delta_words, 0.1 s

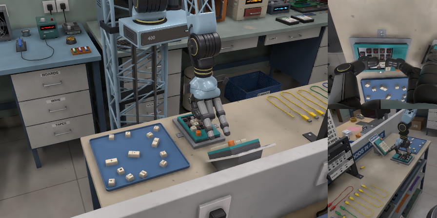R 141 639 913, 3 100 -8, 37 -9 -92, 15, tips 0 -21 158, 30 123 159, 0 18 160, -30 125 157. Camera 686, 1 55 84, 100 -1 0

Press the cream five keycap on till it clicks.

R right 1 down 6 near 3 tipaway 0 close 1t500500500i500502499m500500500r500500500
